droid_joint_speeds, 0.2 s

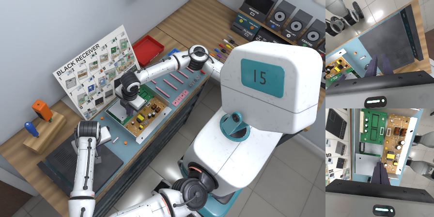R joints 93 -3 -94 69 94 -88 -21, 469 71 101, 0 -1 -100, -100 -5 0, 1. L joints 107 67 -102 114 95 -86 28, 429 313 144, 8 -3 -100, 30 95 0, 19. Torso joints 338. Base. Camera 108 455 1109, 23 -44 -87, -75 -65 14

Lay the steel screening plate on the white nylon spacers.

[-0.07, -0.09, -0.03, -0.10, -0.06, 0.04, -0.01, 1.00, 0.00, 0.01, 0.00, 0.00, 0.01, 0.00, -0.02, 0.85, -0.003, 0.000, 0.000, 0.00]
